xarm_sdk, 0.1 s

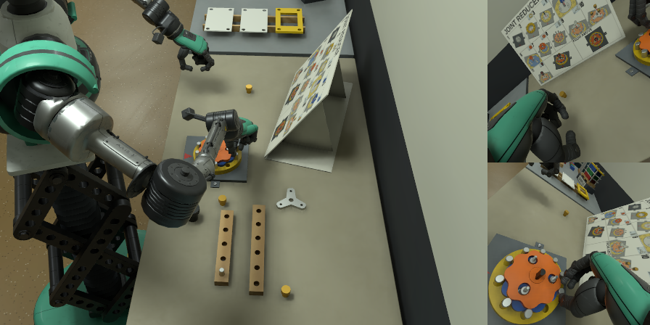R 423 -69 63, 2 2 -100, 64 76 2, 13, tips 15 33 124, 24 61 125, 7 61 125, -10 41 63, -21 39 57. L 396 258 100, 1 0 -100, -94 34 -1, 11, tips 17 -28 106, 17 -66 108, 6 -44 74, -10 -40 66, -21 -39 59. Base. Camera 141 -1041 1051, 21 67 -72, 95 -30 0
right.set_servo_cartesian([423.1, -68.7, 63.2, 178.7, 0.1, 139.9])
right.set_gripper_position(118)
right.move_thumb(15.2, 32.7, 124.3)
right.move_index(24.1, 60.9, 125.4)
right.move_middle(6.6, 61.1, 125.4)
right.move_ring(-10.1, 41.1, 63.4)
right.move_little(-21.3, 39.4, 57.3)
left.set_servo_cartesian([396.0, 258.0, 99.5, -179.6, -0.1, -109.7])
left.set_gripper_position(98)
left.move_thumb(17.1, -28.4, 106.1)
left.move_index(17.5, -65.5, 107.7)
left.move_middle(6.1, -43.5, 74.1)
left.move_ring(-9.9, -40.3, 65.8)
left.move_little(-20.9, -39.5, 59.2)
base.move(0.0, 0.0, 0.0)

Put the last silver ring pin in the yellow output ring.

right.set_servo_cartesian([423.3, -68.7, 74.9, 178.7, 0.2, 139.8])
right.set_gripper_position(128)
right.move_thumb(15.3, 32.5, 124.3)
right.move_index(24.1, 61.9, 125.4)
right.move_middle(6.5, 60.4, 125.4)
right.move_ring(-10.0, 41.0, 64.6)
right.move_little(-20.7, 38.8, 59.5)
left.set_servo_cartesian([395.9, 258.0, 99.6, -179.6, -0.1, -109.7])
left.move_thumb(18.0, -28.3, 106.3)
left.move_index(17.5, -65.8, 107.5)
left.move_middle(6.1, -43.7, 73.6)
left.move_ring(-9.9, -40.3, 65.6)
left.move_little(-21.1, -39.1, 59.2)
